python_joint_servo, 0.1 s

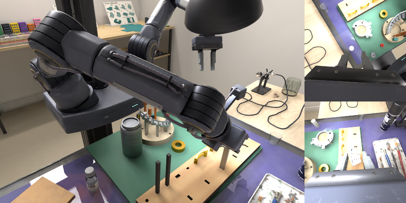R joints -3 63 19 56 5 58 -81, 623 53 128, 0 67 -74, 100 0 0, 40. L joints -68 -34 -64 122 -43 59 -17, 360 302 199, 35 -24 -91, -57 -82 0, 35. Torso joints 445. Base. Camera 795 -361 488, -66 56 -51, 65 76 0
right.servo_j([-0.057, 1.091, 0.339, 0.980, 0.090, 1.015, -1.415])
right.gripper.move(0.040)
left.servo_j([-1.182, -0.586, -1.110, 2.131, -0.744, 1.023, -0.305])
left.gripper.move(0.035)
torso.move(0.445)
base.move(0.000, 0.000, 0.000)

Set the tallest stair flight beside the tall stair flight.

right.gripper.move(0.025)
